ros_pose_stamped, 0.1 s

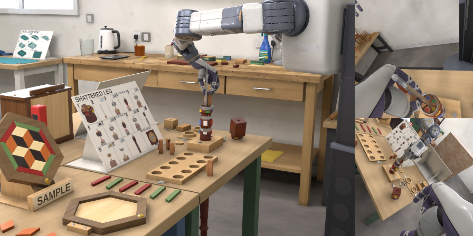R 400 -331 370, 0 0 -100, 62 78 0, 43, tips 15 7 124, 15 87 126, 6 44 74, -10 40 66, -22 39 59. L 549 26 221, -13 13 -98, 56 82 3, 9, tips 14 -33 124, 23 -52 125, 6 -63 125, -10 -42 58, -21 -41 52. Base. Camera -873 1467 587, 73 -65 -23, -67 -75 0
right_pose: {position: {x: 0.4001, y: -0.3309, z: 0.3697}, orientation: {x: 0.331, y: 0.944, z: 0.001, w: 0.001}}
right_gripper: {position: 0.0432}
right_thumb: {thumb_x: 0.0149, thumb_y: 0.0069, thumb_z: 0.1245}
right_index: {index_x: 0.0152, index_y: 0.0866, index_z: 0.1257}
right_middle: {middle_x: 0.0064, middle_y: 0.0436, middle_z: 0.0741}
right_ring: {ring_x: -0.0098, ring_y: 0.0402, ring_z: 0.0660}
right_little: {little_x: -0.0216, little_y: 0.0395, little_z: 0.0593}
left_pose: {position: {x: 0.5493, y: 0.0257, z: 0.2210}, orientation: {x: -0.293, y: -0.952, z: -0.044, w: 0.084}}
left_gripper: {position: 0.0094}
left_thumb: {thumb_x: 0.0141, thumb_y: -0.0333, thumb_z: 0.1244}
left_index: {index_x: 0.0230, index_y: -0.0523, index_z: 0.1250}
left_middle: {middle_x: 0.0057, middle_y: -0.0630, middle_z: 0.1251}
left_ring: {ring_x: -0.0100, ring_y: -0.0423, ring_z: 0.0579}
left_little: {little_x: -0.0214, little_y: -0.0408, little_z: 0.0523}
base: {forward: 0.0000, left: 0.0000, turn_left: 0.000}

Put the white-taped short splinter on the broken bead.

right_pose: {position: {x: 0.3998, y: -0.3309, z: 0.3698}, orientation: {x: 0.331, y: 0.944, z: 0.001, w: 0.001}}
right_thumb: {thumb_x: 0.0149, thumb_y: 0.0064, thumb_z: 0.1245}
right_index: {index_x: 0.0153, index_y: 0.0865, index_z: 0.1257}
right_middle: {middle_x: 0.0064, middle_y: 0.0436, middle_z: 0.0742}
right_ring: {ring_x: -0.0099, ring_y: 0.0402, ring_z: 0.0661}
right_little: {little_x: -0.0214, little_y: 0.0395, little_z: 0.0593}
left_pose: {position: {x: 0.5502, y: 0.0236, z: 0.2210}, orientation: {x: -0.293, y: -0.952, z: -0.044, w: 0.084}}
left_gripper: {position: 0.0000}
left_thumb: {thumb_x: 0.0144, thumb_y: -0.0387, thumb_z: 0.1230}
left_index: {index_x: 0.0230, index_y: -0.0513, index_z: 0.1245}
left_middle: {middle_x: 0.0057, middle_y: -0.0577, middle_z: 0.1232}
left_ring: {ring_x: -0.0102, ring_y: -0.0423, ring_z: 0.0572}
left_little: {little_x: -0.0215, little_y: -0.0413, little_z: 0.0518}
